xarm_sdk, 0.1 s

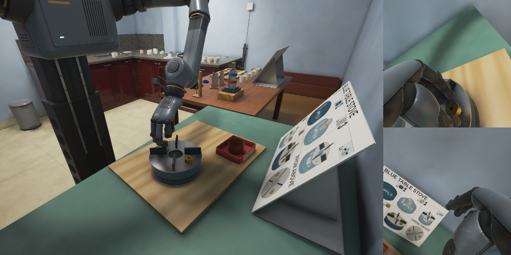R 597 71 558, 0 0 -100, 100 0 0, 96, tips 17 -13 122, 29 106 123, 6 107 125, -18 107 121. L 446 2 100, 0 1 -100, -23 97 1, 29, tips 17 -24 123, 26 -69 125, 6 -69 124, -13 -40 66. Camera 823 -386 424, -50 73 -47, 83 56 -1
right.set_servo_cartesian([597.2, 70.8, 558.0, -180.0, 0.1, 90.0])
right.set_gripper_position(850)
right.move_thumb(16.8, -12.7, 121.9)
right.move_index(29.1, 106.0, 123.5)
right.move_middle(5.6, 107.0, 124.6)
right.move_ring(-18.0, 106.8, 121.1)
left.set_servo_cartesian([445.7, 2.2, 99.8, 179.6, 0.1, -166.6])
left.set_gripper_position(253)
left.move_thumb(16.9, -24.3, 123.4)
left.move_index(25.5, -69.3, 124.8)
left.move_middle(5.6, -69.4, 124.3)
left.move_ring(-13.1, -40.1, 66.4)

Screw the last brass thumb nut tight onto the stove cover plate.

right.set_servo_cartesian([598.0, 69.1, 557.5, -180.0, 0.0, 90.0])
left.set_servo_cartesian([447.4, 0.5, 100.6, 180.2, 0.5, -136.6])
left.move_thumb(16.7, -24.1, 123.2)
left.move_index(25.4, -69.8, 124.8)
left.move_middle(5.6, -69.2, 124.3)
left.move_ring(-13.3, -40.1, 66.5)
